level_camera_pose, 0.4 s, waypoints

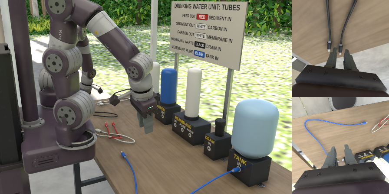R 7 384 839, 10 95 28, -48 -20 86, 28. L -372 588 1539, -26 96 5, -19 -1 -98, 25. Base. Camera 636, 1 32 95, 100 -2 0
R502596460510595528452480586028 L407647635474596505481499402025 B500500500

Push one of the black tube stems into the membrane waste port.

L406652635452588504492500400025
